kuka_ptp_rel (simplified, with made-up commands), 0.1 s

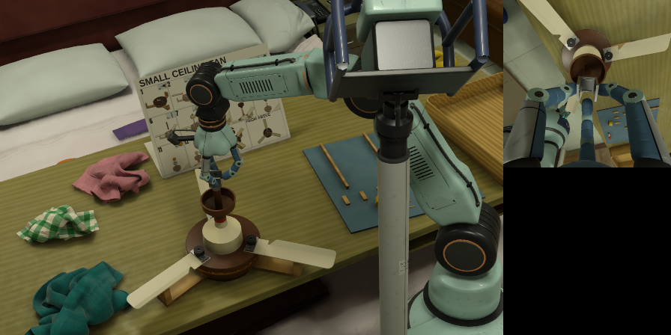R joints -44 23 77 -6 74 99, 392 369 282, 0 0 -100, 59 -81 0, 23, tips 0 -23 146, 18 13 146, -12 7 142. Torso joints 266. Base. Camera -707 728 1290, 70 -28 -65, -42 -91 -6

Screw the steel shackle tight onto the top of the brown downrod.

PTP_REL {A1 0.15, A2 0.20, A3 -0.22, A4 0.01, A5 -0.03, A6 -13.04}
GRIP(7.9)
SET_index({index_x -0.5, index_y -1.5, index_z -0.6})
